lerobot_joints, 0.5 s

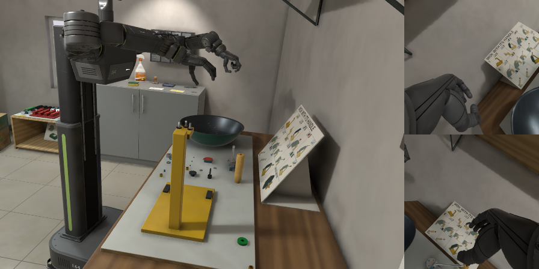R joints 111 54 -106 126 42 -51 82, 537 -102 360, 35 24 -91, 89 23 40, 50, tips 13 8 104, 18 70 106, 3 70 105, -10 71 102, -23 73 92. L joints 89 71 -80 112 60 -58 44, 572 300 345, 26 -2 -97, -96 8 -26, 7, tips 14 -26 90, 15 -54 92, 5 -37 62, -8 -34 55, -18 -32 50. Torso joints 784. Base. Camera 834 -1193 538, -24 91 -33, 96 28 8
{"right_j1.pos": 110.5, "right_j2.pos": 53.7, "right_j3.pos": -106.0, "right_j4.pos": 126.0, "right_j5.pos": 42.3, "right_j6.pos": -50.7, "right_j7.pos": 82.0, "right_grip.pos": 62, "right_thumb_x.pos": 12.8, "right_thumb_y.pos": 8.0, "right_thumb_z.pos": 104.5, "right_index_x.pos": 17.6, "right_index_y.pos": 70.1, "right_index_z.pos": 105.6, "right_middle_x.pos": 3.5, "right_middle_y.pos": 70.4, "right_middle_z.pos": 105.3, "right_ring_x.pos": -10.4, "right_ring_y.pos": 71.4, "right_ring_z.pos": 102.2, "right_little_x.pos": -23.2, "right_little_y.pos": 72.7, "right_little_z.pos": 91.5, "left_j1.pos": 88.6, "left_j2.pos": 71.3, "left_j3.pos": -79.5, "left_j4.pos": 112.3, "left_j5.pos": 59.6, "left_j6.pos": -57.6, "left_j7.pos": 43.9, "left_grip.pos": 9, "left_thumb_x.pos": 14.5, "left_thumb_y.pos": -25.7, "left_thumb_z.pos": 90.1, "left_index_x.pos": 14.6, "left_index_y.pos": -54.0, "left_index_z.pos": 91.6, "left_middle_x.pos": 5.4, "left_middle_y.pos": -36.7, "left_middle_z.pos": 62.0, "left_ring_x.pos": -8.4, "left_ring_y.pos": -33.7, "left_ring_z.pos": 55.2, "left_little_x.pos": -17.6, "left_little_y.pos": -32.4, "left_little_z.pos": 49.6, "t1.pos": 784.2, "forward.pos": 0.0, "left.pos": 0.0, "turn_left.pos": 0.0}

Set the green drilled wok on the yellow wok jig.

{"right_j1.pos": 98.0, "right_j2.pos": 39.6, "right_j3.pos": -106.4, "right_j4.pos": 122.3, "right_j5.pos": 37.7, "right_j6.pos": -45.6, "right_j7.pos": 88.3, "right_grip.pos": 61, "right_thumb_x.pos": 12.9, "right_thumb_y.pos": 7.7, "right_thumb_z.pos": 104.5, "right_index_x.pos": 17.6, "right_index_y.pos": 70.3, "right_index_z.pos": 105.6, "right_middle_x.pos": 3.4, "right_middle_y.pos": 71.1, "right_middle_z.pos": 105.3, "right_ring_x.pos": -10.4, "right_ring_y.pos": 71.0, "right_ring_z.pos": 102.2, "right_little_x.pos": -23.2, "right_little_y.pos": 73.3, "right_little_z.pos": 91.6, "left_j1.pos": 88.3, "left_j2.pos": 71.4, "left_j3.pos": -79.7, "left_j4.pos": 112.4, "left_j5.pos": 59.2, "left_j6.pos": -57.2, "left_j7.pos": 44.1, "left_grip.pos": 9, "left_thumb_x.pos": 14.5, "left_thumb_y.pos": -25.6, "left_thumb_z.pos": 90.2, "left_index_x.pos": 14.4, "left_index_y.pos": -53.8, "left_index_z.pos": 91.5, "left_middle_x.pos": 5.3, "left_middle_y.pos": -37.1, "left_middle_z.pos": 61.5, "left_ring_x.pos": -8.4, "left_ring_y.pos": -33.6, "left_ring_z.pos": 55.3, "left_little_x.pos": -17.3, "left_little_y.pos": -32.5, "left_little_z.pos": 48.8, "t1.pos": 787.5, "forward.pos": 0.0, "left.pos": -0.1, "turn_left.pos": 0.0}
